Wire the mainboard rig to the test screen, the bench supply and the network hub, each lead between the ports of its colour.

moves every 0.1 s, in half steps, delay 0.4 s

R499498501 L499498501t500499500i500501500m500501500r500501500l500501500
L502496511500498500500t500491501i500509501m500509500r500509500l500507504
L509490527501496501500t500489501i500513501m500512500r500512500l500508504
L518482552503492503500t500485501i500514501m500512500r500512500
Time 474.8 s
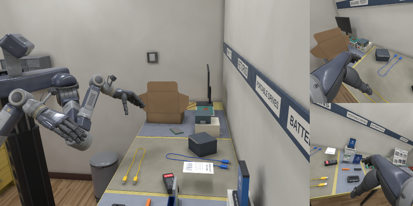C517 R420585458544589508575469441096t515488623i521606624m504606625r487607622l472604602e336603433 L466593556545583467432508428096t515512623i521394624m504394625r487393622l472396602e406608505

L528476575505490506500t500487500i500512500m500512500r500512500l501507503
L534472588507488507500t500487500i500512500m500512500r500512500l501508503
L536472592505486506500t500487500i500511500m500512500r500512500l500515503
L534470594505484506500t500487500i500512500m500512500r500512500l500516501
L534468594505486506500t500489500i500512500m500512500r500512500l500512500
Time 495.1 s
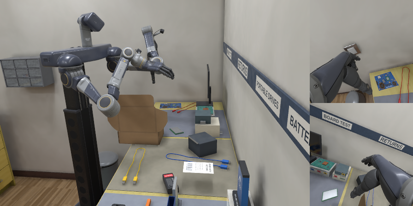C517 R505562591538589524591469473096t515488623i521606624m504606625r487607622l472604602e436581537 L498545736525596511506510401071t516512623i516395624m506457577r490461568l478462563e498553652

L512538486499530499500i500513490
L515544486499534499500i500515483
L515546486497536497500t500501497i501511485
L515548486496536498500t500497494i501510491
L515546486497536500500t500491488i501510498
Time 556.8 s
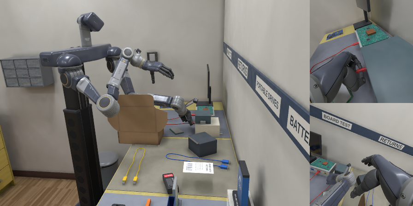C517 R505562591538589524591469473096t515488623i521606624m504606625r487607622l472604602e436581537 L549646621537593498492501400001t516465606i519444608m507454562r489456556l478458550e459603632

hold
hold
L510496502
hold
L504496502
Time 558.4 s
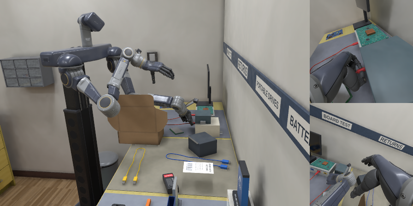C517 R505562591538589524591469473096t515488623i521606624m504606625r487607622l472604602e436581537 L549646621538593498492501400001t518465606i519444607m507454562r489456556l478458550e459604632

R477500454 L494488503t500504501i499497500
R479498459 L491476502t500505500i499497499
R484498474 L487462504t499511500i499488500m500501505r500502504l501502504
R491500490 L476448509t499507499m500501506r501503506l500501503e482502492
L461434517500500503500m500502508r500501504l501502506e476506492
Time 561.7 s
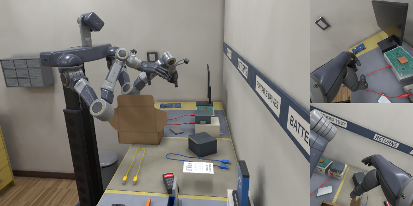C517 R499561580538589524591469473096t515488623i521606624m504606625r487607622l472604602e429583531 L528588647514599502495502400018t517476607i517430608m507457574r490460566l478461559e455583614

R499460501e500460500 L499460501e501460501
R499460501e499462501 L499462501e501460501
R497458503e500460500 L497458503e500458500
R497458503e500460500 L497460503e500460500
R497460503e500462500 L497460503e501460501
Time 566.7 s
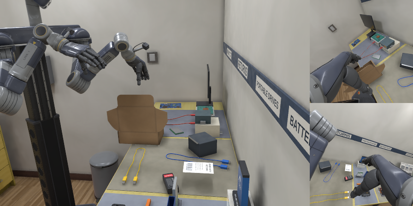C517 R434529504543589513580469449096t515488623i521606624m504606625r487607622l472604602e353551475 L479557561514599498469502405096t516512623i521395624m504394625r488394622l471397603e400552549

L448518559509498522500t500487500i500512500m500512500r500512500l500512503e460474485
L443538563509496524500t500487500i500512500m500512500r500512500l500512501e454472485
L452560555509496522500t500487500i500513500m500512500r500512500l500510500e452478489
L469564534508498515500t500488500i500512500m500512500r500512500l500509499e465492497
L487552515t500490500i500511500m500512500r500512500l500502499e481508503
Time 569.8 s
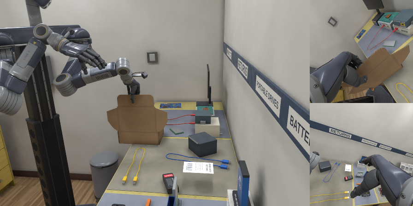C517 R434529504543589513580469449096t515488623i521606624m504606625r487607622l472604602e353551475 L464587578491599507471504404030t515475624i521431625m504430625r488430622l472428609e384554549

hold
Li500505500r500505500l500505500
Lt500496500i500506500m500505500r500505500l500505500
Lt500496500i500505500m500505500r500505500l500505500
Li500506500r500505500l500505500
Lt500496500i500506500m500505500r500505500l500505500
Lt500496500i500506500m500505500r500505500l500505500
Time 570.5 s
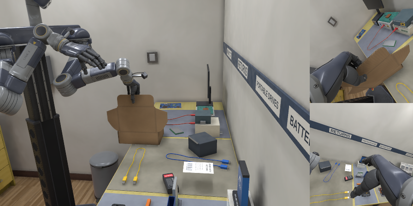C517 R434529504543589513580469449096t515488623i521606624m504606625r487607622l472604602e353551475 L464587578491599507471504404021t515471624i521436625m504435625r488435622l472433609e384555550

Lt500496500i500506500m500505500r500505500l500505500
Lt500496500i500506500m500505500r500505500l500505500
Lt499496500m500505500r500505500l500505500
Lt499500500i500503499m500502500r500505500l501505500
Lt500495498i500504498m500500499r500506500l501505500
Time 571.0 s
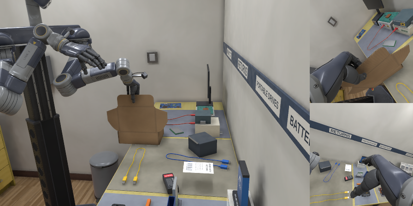C517 R434529504543589513580469449096t515488623i521606624m504606625r487607622l472604602e353551475 L464587578491599507471504404006t516465624i521445626m504443625r488443622l472441609e384555550

Lt501491497i500506498m500500499
Lt502487496i500506498r500502499
Lt501488496i499507497r500503499l500501500
Lt501488496i499509497m500502499l500501500
hold
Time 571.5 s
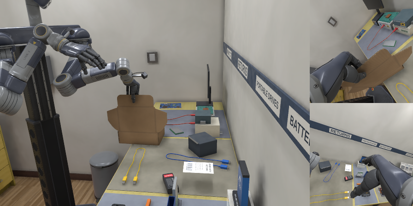C517 R434529504543589513580469449096t515488623i521606624m504606625r487607622l472604602e353551475 L464587578491599507471504404001t515464625i521448626m504447625r487450622l473449609e384555550

hold
L501492510497500500500m500501500r501503499e505488493
L503482521493500501500
L505474538489500502500
L509468554484500504500
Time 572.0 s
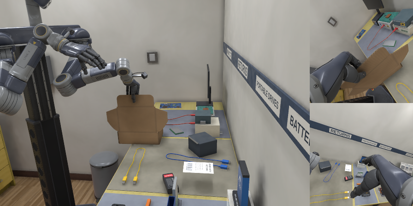C517 R434529504543589513580469449096t515488623i521606624m504606625r487607622l472604602e353551475 L464587578491599507471504404000t516462624i521448626m504448624r487452622l473451609e384555550

L511468566484504504500
L511472568486508502500
L511474568490514501500e546478494
L513476567496522501500e543480496
L513480567496526501500
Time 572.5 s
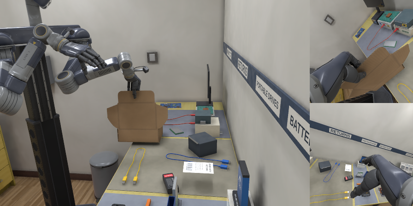C517 R434529504543589513580469449096t515488623i521606624m504606625r487607622l472604602e353551475 L466582585489599498471495404000t516462624i521448626m504449624r487452622l473451609e388550547

L513484567497528500500
L514486569500530500500
L515488570500530500500
L515490570500532500500
L514492569500532500500e566482518
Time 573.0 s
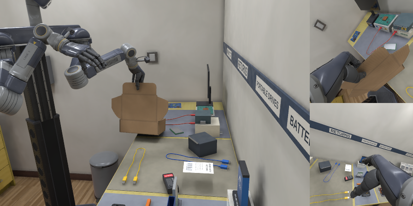C517 R434529504543589513580469449096t515488623i521606624m504606625r487607622l472604602e353551475 L470575603486599491457486411000t516462624i521448626m504449624r487452622l473451609e401544546

L515494567500532500500e568480524
L518496567501532499500e571484533
L518498567501532499500
L518498567500530500500
L520498566500530500500
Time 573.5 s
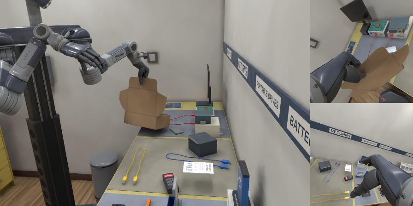C517 R434529504543589513580469450096t515488623i521606624m504606625r487607622l472604602e353551475 L474573622484599495433485427000t516462624i521448626m504449624r487452622l473451609e419541550

L520498566501530499500
L520498566501530499500
L521498565500530500500e558480566
L521498565500528500500
L521498565500528500500
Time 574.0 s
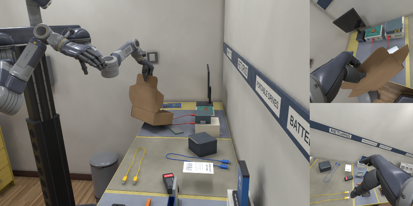C517 R434529504543589513580469450096t515488623i521606624m504606625r487607622l472604602e353551475 L481572643483599500413485453000t516462624i521448626m504449624r487452622l473451609e443536566

L523498563501528499500
L523498563501526499500
L523498563500526500500r501503498e529486576
L524498565499526499500e525482578
L524500562500524497500
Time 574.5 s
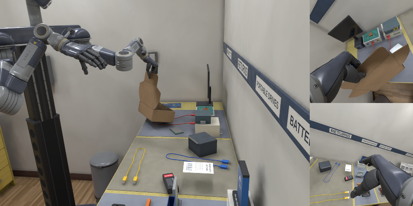C517 R434529504543589513580469450096t515488623i521606624m504606625r487607622l472604602e353551475 L487572659483598504404485476000t516462624i521448626m504449624r487452622l473451609e455533582

L524502562501524499500
L524504559501524499500
L522506556500522500500
L515504543499516499500
L509502527500510497500
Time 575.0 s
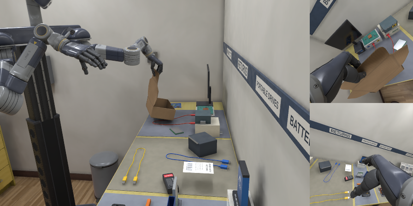C517 R435529504543589513580469450096t515488623i521606624m504606625r487607622l472604602e353551475 L496573679485599509401485503000t516462624i521448626m504449624r488453622l473451609e463529608

L502500511
hold
hold
hold
hold
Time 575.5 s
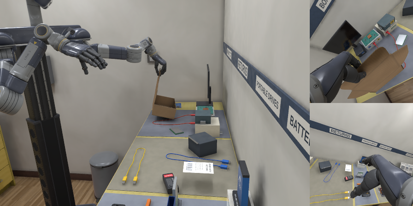C517 R435529504543589513580469450096t515488623i521606624m504606625r487607622l472604602e353551475 L501575691487599511403485519000t516462624i521448626m504449624r488453622l473451609e463529622

hold
Le501492499
L494496500
hold
hold
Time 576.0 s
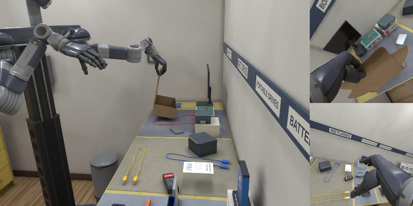C517 R435529504543589513580469449096t515488623i521606624m504606625r487607622l472604602e353551475 L501575691487599511403485519000t516462624i521448626m504449624r488453622l473451609e463529622

hold
hold
L493502504500502500500
L484506509
L475514514500504497500
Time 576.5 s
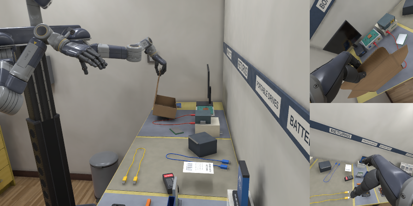C517 R434529504543589513580469450096t515488623i521606624m504606625r487607622l472604602e353551475 L501574691487599511403485519000t516462624i521448626m504449624r488453622l473451609e464528622

L465518518500506497500
L460520518499504496500
L457518515499502493500
L453516511500502492500
L450514508499502490500e498504507
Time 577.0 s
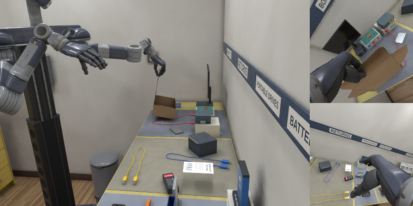C517 R435529504543589513580469450096t515488623i521606624m504606625r487607622l472604602e353551475 L499576693488599511403486520000t516462624i521448626m504449624r488453622l473451609e463529623

L452514506498500489500
L452514506498500489500
L452516506499500490500
L456516505498500491500
L466512504499500493500
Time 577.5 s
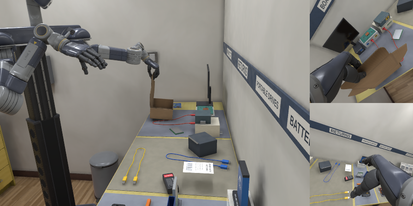C517 R435529504543589513580469450096t515488623i521606624m504606625r487607622l472604602e353551475 L488582697495599511403493523000t516462624i521448626m504449624r488453622l473451609e462532627

L477506502499500496500
L487502501
hold
hold
hold
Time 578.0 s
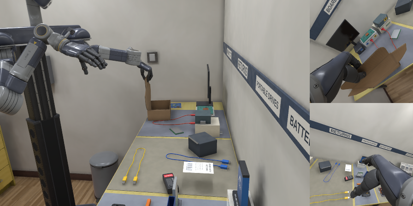C517 R434529504543589513580469450096t515488623i521606624m504606625r487607622l472604602e353551475 L476587698505599509403503523000t516462624i521448626m504449624r488453622l473451609e461535630

L497498500501500499500t500494498i499505498r500501500
Lt499500500i500499500r500499500
Lt500502500i500499500m500498500r500498500l500498500
Lt500503500i500497500m500497500r500497500l500497500
Lt500504500i500497500m500495500r500496500l500495500
Lt500507500i500487500m500491501r500492500l500490500
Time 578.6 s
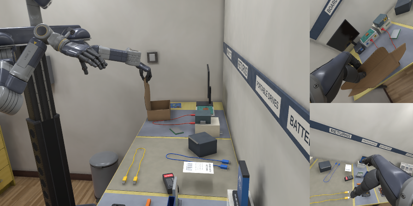C517 R435529504543589513580469450096t515488623i521606624m504606625r487607622l472604602e353551475 L476587698506599509403503523000t516463624i521448626m504449624r488453622l473451609e461536631

Lt500514500i500482500m500485501r500481501l500480500
Lt500521500i500478499m500477501r500473501l500473500
Lt499515500i500484499m500484500r500479500
Lm500489500r500487499
Li500497500
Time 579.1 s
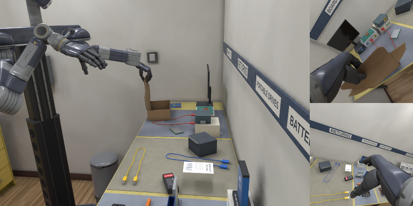C517 R435529504543589513580469450096t515488623i521606624m504606625r487607622l472604602e353551475 L476587698506599509403503523014t516469625i521440626m504442625r488446622l473443609e461536631

Ll500499500
hold
hold
hold
hold
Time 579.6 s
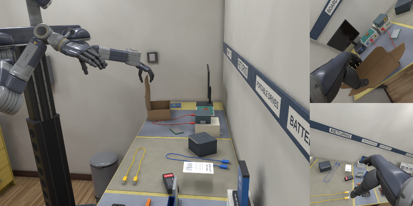C517 R435529504543589513580469450096t515488623i521606624m504606625r487607622l472604602e353551475 L476587698506599509403503523050t515486625i521420625m504422625r487421622l473419609e461536631

L496496498
L496492498
L497484500
L497476500
L497462500e504476502
L497446500
L497432500
L494424500
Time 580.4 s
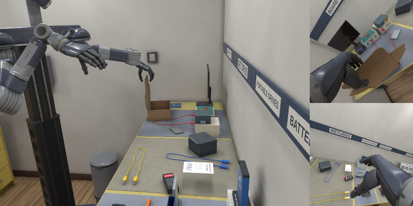C517 R435529504543589513580469450096t515488623i521606624m504606625r487607622l472604602e353551475 L476585698506599509403504523051t515486625i521420626m504421625r487420622l472418609e461535631

L494432500e504462504
L497452500
L497472500
L497488500
hold
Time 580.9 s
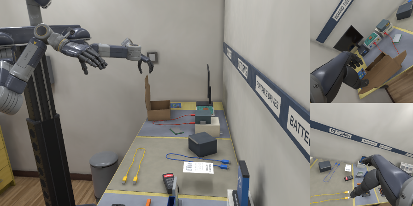C517 R434529504543589513580469450096t515488623i521606624m504606625r487607622l472604602e353551475 L476568698506599509403504523051t515486625i521420626m504421625r487420622l472418609e462528631

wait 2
Li500499500
Lt500506501i498493501m500509497r500506498l500501500
Lt500515501i496483501m501526481r501523488l502517498
Lt500522499i495479499m502533462r502539465l506538483
Lt501520498i496482497m502525457r502531455l507541461
Lt500512497m501509472r502516458l504525453
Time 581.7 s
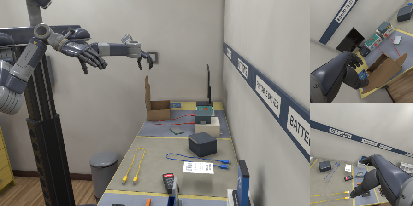C517 R435529504543589513580469450096t515488623i521606624m504606625r487607622l472604602e353551475 L476563698506599509403503523051t515486625i521420626m504421625r487420622l472418609e462523632

Lm501503488l501506467
Lm500501494l500498487
Ll500499497
R492498497 L496498490t500489502i499508502m500500497r500500499
R482498489 L496498471497500500500t500484502i499511502e505494476
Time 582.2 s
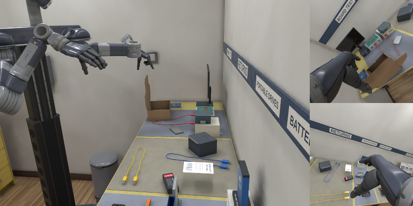C517 R435529504543589513580469450096t515488623i521606624m504606625r487607622l472604602e353551475 L476563698506599509403503523071t515512623i516395624m506456579r490460572l479463567e462523632

R470500479 L495496445496500501500t500485501i500512501e511472447
R457500471 L492492418494498503500t500490500i500511500e509446424
R449498465 L490492400493498501500t500490499i500510499e504428410
R446500465 L490494395493500501500t500486500i500511500e494426408
R446500465 L492494396491500502500t500487500i500512500e489452405
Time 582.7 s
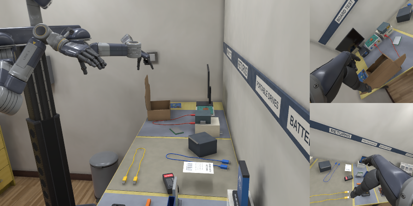C517 R432529503543589513580469450096t515488623i521606624m504606625r487607622l472604602e350553474 L476563694506600508403504523055t515500625i515404626m506457575r490460566l478461560e464521626

R448498467 L493494398491500502500t500489500i500513500e484482403
R449498468 L495496399493498504500t500492500i500512500e476490400
R449498468 L495496399493498504500t501498499i501505499m500500499l500500499e468490399
R448500467 L493496398491500502500t502485496i502516496m500500497r500500498l501500498e461492401
R448500467 L493494398491500502500t501500500i500501500m500499500r499500500l501500500e451494402
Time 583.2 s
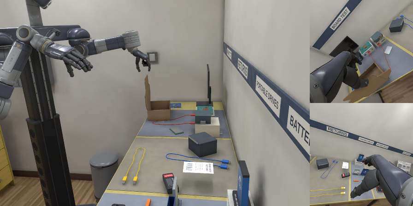C517 R421529494543589513580468449096t515488623i521606624m504606625r487607622l472604602e341556473 L474562669504600502402504522031t515484624i515419625m506457575r490460566l478461560e463507606

R455498471 L493496398491498502500t501488498i501513498m500500499r500500499l500500499e439494401
R468498480 L493496398493498501500t499505502i499495502m500500502r500500501l500500501
R481500491 L495498399493500501500t500492498i501508498m500500499r500500499l500500499
R492500497 L495500399491500502500t499506502i499493502m500500501r500500501l500500501
R497498500 L495502399491498502500i499495501
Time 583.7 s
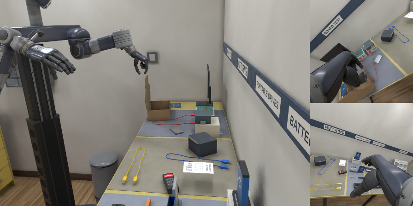C517 R407529485543589513580468450096t515488623i521606624m504606625r487607622l472604602e330560473 L473561640501600495402502521009t516470622i516436623m506457573r490460565l479461559e453505578

L495502399491498502500
L495502399492500500500t500503500
L495504399492500500500
L493506398491500502500
R498498504 L495506399491500502500
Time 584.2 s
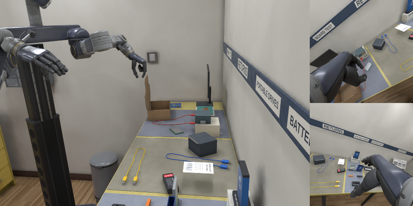C517 R403529482543589513580469450096t515488623i521606624m504606625r487607622l472604602e326561474 L471561611500599488402502519012t515472624i516434625m506457574r490460566l478461559e430506553

L495506399493498501500e392504488
L495508399493498501500
L495508399491498502500
L496510401491498502500
L496512401492500500500e443506509
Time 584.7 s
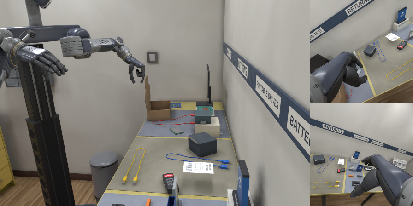C517 R402529481543589513580469449096t515488623i521606624m504606625r487607622l472604602e326561473 L470562582498598481402502518016t515475624i515431625m506457574r490460566l478461560e398509541

L494512402492500500500e449504509
L494514402491498502500e461506508
L494514402491498502500e474508507
L496512401493498501500e478506506
L496512401493498501500e484506504
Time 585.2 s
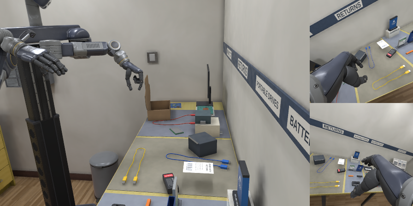C517 R402529481543589513580469449096t515488623i521606624m504606625r487607622l472604602e326561474 L468566550497596473401501517016t515475624i515431625m506457574r490460566l478461560e373511542

L494512402490498501500e496510501
L496514404490500501500e501512499
L496514404493500501500
L497512405493498501500
L496510419493498501500
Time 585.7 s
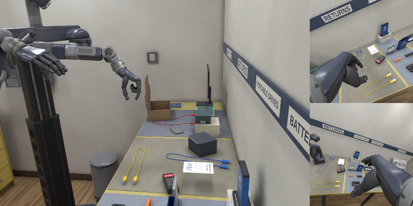C517 R402529481543589513580469449096t515488623i521606624m504606625r487607622l472604602e327561473 L467569524495594468401500515016t515475624i515431625m506457574r490460566l478461560e367512544

L495508442494498500500
L497504467
L499500490497500500500
L501496501
hold
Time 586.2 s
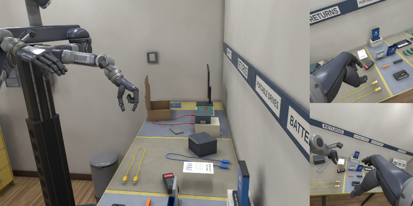C517 R402529481543589513580469449096t515488623i521606624m504606625r487607622l472604602e327561473 L466573497494592461401500514016t515475624i515431625m506457574r490460566l478461560e369517543

hold
hold
hold
hold
R500498506 L500500506e504496499
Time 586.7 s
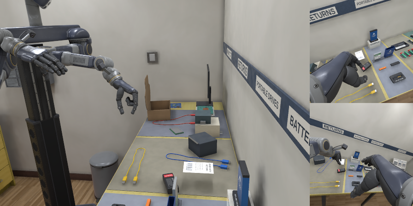C517 R402529482543589513580469449096t515488623i521606624m504606625r487607622l472604602e327561473 L466573492495591459401500514016t515475624i515431625m506457574r490460566l478461560e369518543

R501498507 L501500507e509494498
L503498506
hold
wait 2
R500502503 L498502504
R500508503e501510499 L498508504e504510499
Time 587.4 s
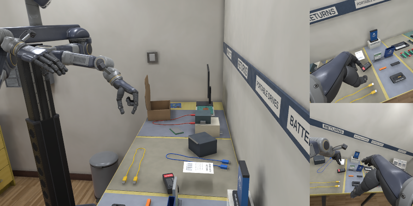C517 R403529482543589513580469449096t515488623i521606624m504606625r487607622l472604602e327561474 L466573492495591459401500514016t515475624i515431625m506457574r490460566l478461560e370517543

R498516504e500518497 L498518504e504520499
R500526506e500526497 L500526503e504530499
R501534504e500536500 L500534503e504538499
R500542503e500544503 L501542504e504544499
R500550503e498552507 L500550506e504548499
R498548504e497550506 L498548504e504548499
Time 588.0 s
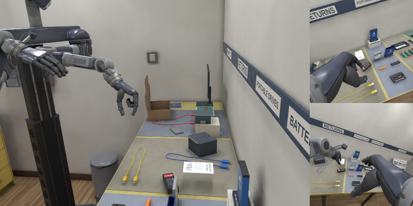C517 R402532482543589513580469449096t515488623i521606624m504606625r487607622l472604602e326565473 L466577492495591459401500514016t515475624i515431625m506457574r490460566l478461560e370521543

R498542504e500546503 L500542503e504544499
R500540506e501542501 L500538503e504542499
R501536504e501538499 L500536503e504540499
R500536503e500538500 L500536503e503540500
R498536504e500538500 L500536503e503540500
